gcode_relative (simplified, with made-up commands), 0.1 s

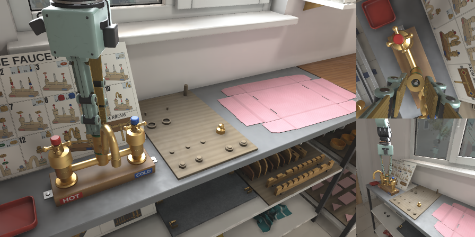R 614 528 965, 0 0 -100, 87 -50 0, 34. Camera 109 617 1303, 71 -42 -56, -48 -87 5

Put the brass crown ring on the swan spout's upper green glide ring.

G91 G1 X0.0 Y0.2 Z-3.2 A0.0 B0.0 C0.0 S28.2
